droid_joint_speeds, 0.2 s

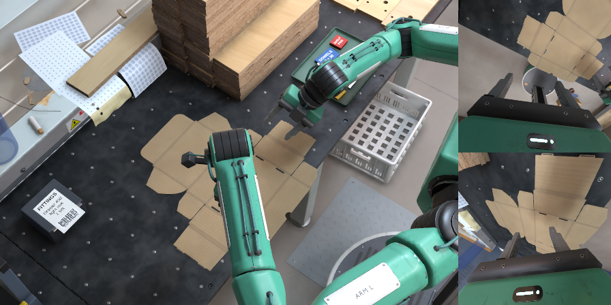R joints 50 26 -63 118 40 -82 158, 537 12 985, 44 38 -82, -87 -3 -48, 62. L joints 108 65 -97 116 103 -93 61, 489 327 1145, -1 -6 -100, 17 -98 6, 91. Torso joints 701. Base. Camera 168 876 2308, 28 -46 -84, -87 -50 -2

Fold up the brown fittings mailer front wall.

[-0.17, 0.02, -0.11, -0.11, -0.21, 0.23, -0.05, 0.66, -0.19, -0.04, -0.07, -0.15, -0.05, 0.32, 0.45, 0.26, 0.005, 0.000, 0.000, 0.00]
